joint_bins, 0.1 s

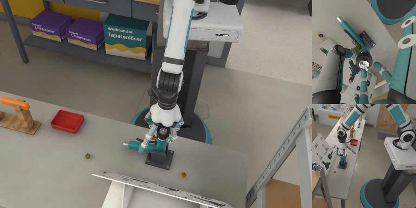R joints 12 38 109 0 34 -80, 555 -102 976, 0 0 -100, 36 93 0, 55, tips 0 -35 146, 113 -36 129, 21 29 147, -21 28 146, -112 -37 130. Torso joints 820. Base. Camera 1163 -165 1779, -68 3 -73, -1 100 6

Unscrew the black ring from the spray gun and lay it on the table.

128 128 128 128 128 161 86 128 129 128 128 128 128 127 127 128 128 127 128 128 128 128 128 128 128 128
